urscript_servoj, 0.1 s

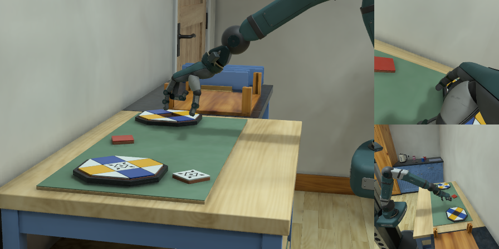R joints -10 12 112 12 23, 613 125 77, 11 26 -96, 99 -14 7, 45, tips 16 6 124, 15 87 125, 6 44 74. Torso joints 475. Camera -49 1632 408, 38 -90 -22, -92 -39 2
servoj([-0.1745, 0.2144, 1.9500, 0.2166, 0.3976])
rq_move(136)
set_thumb([0.016, 0.006, 0.124])
set_index([0.015, 0.087, 0.125])
set_middle([0.006, 0.044, 0.074])
set_torso([0.475])

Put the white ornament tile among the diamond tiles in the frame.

servoj([-0.2822, 0.1902, 1.9675, 0.2402, 0.3319])
rq_move(137)
set_index([0.015, 0.088, 0.125])
set_middle([0.006, 0.043, 0.074])
